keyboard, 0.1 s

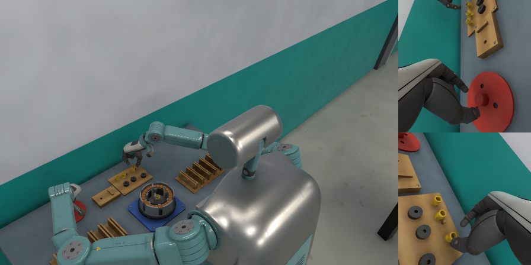R -201 1082 1123, 0 100 0, -97 0 23, 14, tips 15 26 125, 16 67 125, 6 43 74. L -411 1092 880, -34 94 5, -16 0 -99, 22, tips 15 -21 124, 16 -73 126, 6 -43 74. Base. Camera 1142, 5 62 79, 100 -9 0

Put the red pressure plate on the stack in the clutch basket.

L> d1 f9 w1 x1
